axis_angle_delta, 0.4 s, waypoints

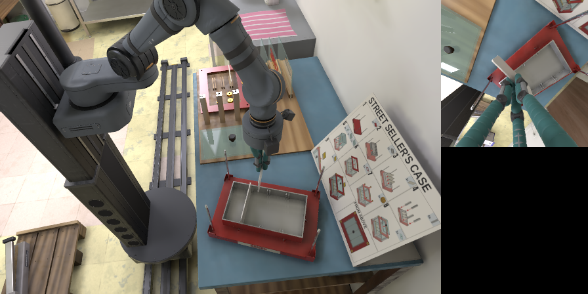R 531 -216 174, -1 1 -100, 95 -32 -1, 7. Base. Camera 444 -698 875, -3 63 -77, 99 -8 -10

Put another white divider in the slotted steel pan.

position: -0.1 -7.5 -3.0; rotation: -0.68 -0.49 -0.55 0.5; gripper: 0.0
base: 0.0 0.0 0.0
